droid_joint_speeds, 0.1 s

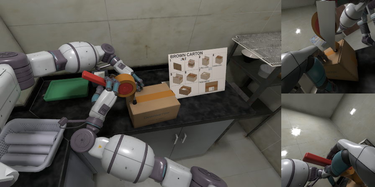R joints 51 -4 -86 100 -72 -91 135, 529 339 298, 85 52 -5, 46 -69 56, 17, tips 20 40 153, 29 74 153, 6 81 155. L joints 87 51 -88 68 145 -76 -115, 715 286 133, 7 -40 -91, 36 86 -35, 91, tips 21 -2 153, 30 -114 154, 5 -113 154. Torso joints 525. Base. Head 20 46. Camera 156 28 701, 65 24 -72, 35 -94 0

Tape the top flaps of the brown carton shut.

[0.12, 0.03, -0.17, -0.09, -0.11, 0.07, -0.27, 0.98, 0.000, 0.000, 0.000, 0.000, 0.000, 0.000, 0.000, 0.000, 0.000, 0.00, -0.01, 0.00, -0.01, 0.00, 0.00, 0.01, 0.36, 0.000, 0.000, 0.000, 0.000, 0.000, 0.000, 0.000, 0.000, 0.000, -0.001, 0.000, 0.000, 0.00, 0.00, 0.00]
